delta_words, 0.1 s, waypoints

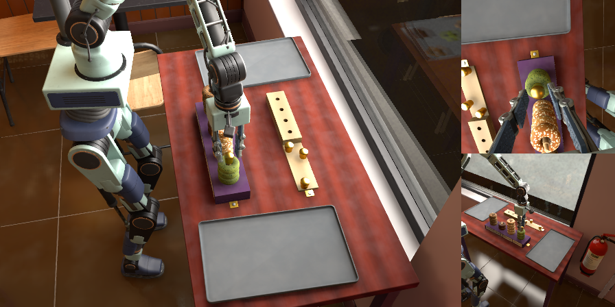R -16 960 815, 0 100 0, -95 0 -30, 40. Base. Camera 1113, -1 76 64, 100 1 0

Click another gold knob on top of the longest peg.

R right 4 up 45 tipaway 0 B500500500
